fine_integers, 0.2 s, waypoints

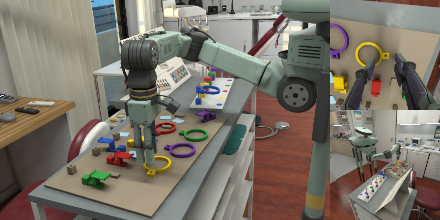R 414 434 78, 0 0 -100, -43 90 0, 42. Base. Camera -137 894 468, 67 -64 -37, -71 -70 -7
41376,43357,7802,-6989,30583,-6,4194,0,0,0

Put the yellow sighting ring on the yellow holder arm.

41468,43319,6802,-6972,30584,12,4195,-17,-16,0
